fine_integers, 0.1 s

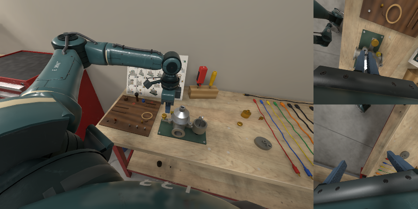R 362 -318 1101, -1 0 -100, 50 87 0, 110. L 422 242 973, 0 -1 -100, 89 45 0, 8. Base. Head 38 42. Camera 96 51 1333, 59 46 -66, 61 -79 0
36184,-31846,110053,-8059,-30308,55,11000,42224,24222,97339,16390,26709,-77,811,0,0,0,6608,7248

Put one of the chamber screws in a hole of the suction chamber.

36184,-31835,110086,-8059,-30306,43,11000,42922,22999,96039,16378,26666,-105,610,-8,-19,0,6608,7248
